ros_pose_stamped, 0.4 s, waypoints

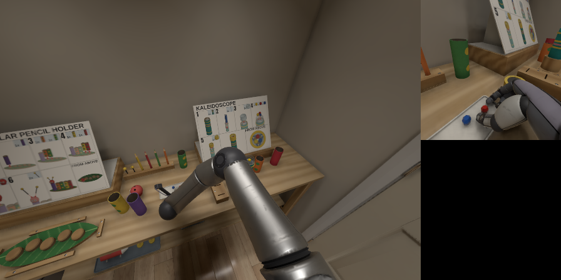R 549 -13 16, 65 22 -73, 32 -95 0, 11, tips 13 22 104, 13 56 105, 6 36 62, -9 33 55. Base. Head -19 39. Camera 132 -28 638, 73 -25 -64, -32 -95 0
pose: {position: {x: 0.5486, y: -0.0134, z: 0.0157}, orientation: {x: -0.916, y: -0.152, z: -0.365, w: 0.061}}
gripper: {position: 0.0114}
thumb: {thumb_x: 0.0128, thumb_y: 0.0223, thumb_z: 0.1044}
index: {index_x: 0.0126, index_y: 0.0564, index_z: 0.1050}
middle: {middle_x: 0.0056, middle_y: 0.0363, middle_z: 0.0617}
ring: {ring_x: -0.0087, ring_y: 0.0335, ring_z: 0.0549}
base: {forward: 0.0000, left: 0.0000, turn_left: 0.000}
head: {pan: -0.327, tilt: 0.687}

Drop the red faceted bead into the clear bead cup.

pose: {position: {x: 0.5485, y: -0.0131, z: 0.0154}, orientation: {x: -0.916, y: -0.152, z: -0.365, w: 0.062}}
gripper: {position: 0.0027}
thumb: {thumb_x: 0.0130, thumb_y: 0.0289, thumb_z: 0.1045}
index: {index_x: 0.0136, index_y: 0.0503, index_z: 0.1051}
middle: {middle_x: 0.0056, middle_y: 0.0364, middle_z: 0.0619}
ring: {ring_x: -0.0087, ring_y: 0.0338, ring_z: 0.0543}
base: {forward: 0.0000, left: -0.0001, turn_left: 0.000}
